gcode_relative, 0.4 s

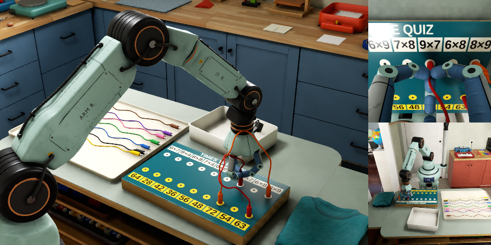R 503 -208 869, 1 -1 -100, -54 -84 0, 2, tips 0 -7 132, 9 6 133, -8 6 132. Base. Camera -496 -724 1669, 71 50 -49, 57 -82 -2

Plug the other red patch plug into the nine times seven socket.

G91 G1 X-1.2 Y0.5 Z7.4 A0.0 B0.0 C0.0 S0.0
M100 (thumb) 0.0 -7.7 3.2
M100 (index) 7.6 4.2 4.7
M100 (middle) -7.1 4.3 4.5
